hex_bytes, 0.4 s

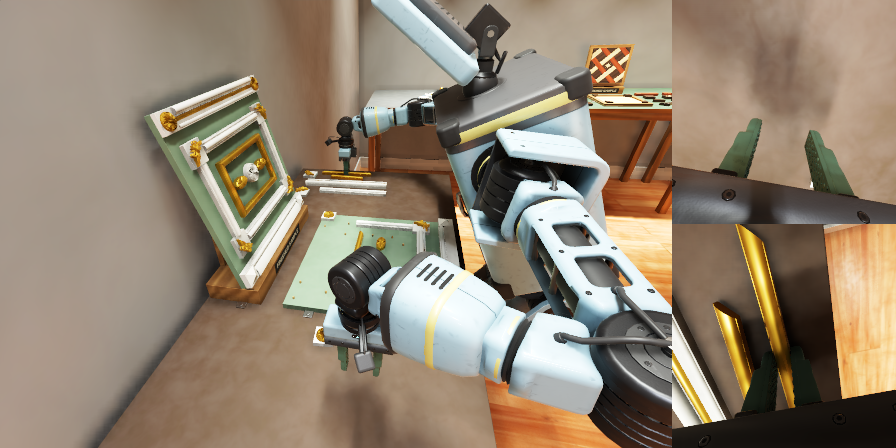R 21 608 1373, 0 100 0, 20 0 98, 15. L 19 524 348, 0 100 0, -97 0 22, 46. Base. Camera 623, -3 54 84, 100 5 0

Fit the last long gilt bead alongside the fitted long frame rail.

800805754800800800EF2800800800800800800954800800800
